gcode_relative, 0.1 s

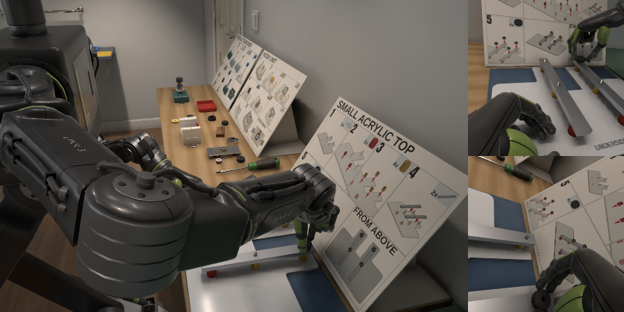R 498 -253 60, 2 1 -100, 61 79 2, 25, tips 13 28 124, 25 65 126, 6 70 126, -10 43 56, -22 42 51. L 288 -82 28, 1 -71 -70, -100 0 -1, 20, tips 15 -29 124, 24 -64 125, 6 -65 126, -10 -40 66, -21 -39 60. Base. Camera 232 -746 544, 21 86 -47, 97 -23 0

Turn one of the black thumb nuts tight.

T1 G91 G1 X0.0 Y0.0 Z0.0 A0.0 B0.0 C0.0 S35.9
T1 M100 (thumb) 1.2 -0.3 0.0
T1 M100 (index) -1.0 1.2 0.1
T1 M100 (middle) -0.1 -2.1 -0.2
T1 M100 (ring) 0.0 -1.0 4.0
T1 M100 (little) 0.5 -1.8 4.7
T2 G91 G1 X0.0 Y0.0 Z0.0 A0.0 B0.0 C0.0 S22.3
